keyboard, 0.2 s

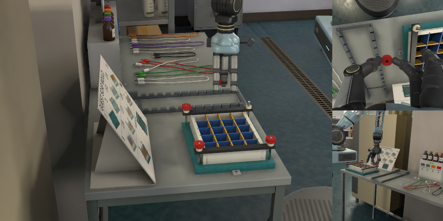R 198 710 1687, -1 100 -5, -7 -5 -100, 25, tips 0 -27 175, 30 96 176, 0 22 178, -30 101 174. Base. Camera 1736, -1 44 90, 100 2 0

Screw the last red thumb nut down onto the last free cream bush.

> d29 f1 s34 q16 x15
